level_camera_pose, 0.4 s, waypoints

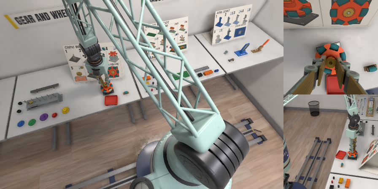R -282 824 576, 0 100 0, 100 0 -5, 28. Camera 919, 0 87 50, 100 0 0
R429706394500600500600500495028

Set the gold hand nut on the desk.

R429706394500600500588500547023
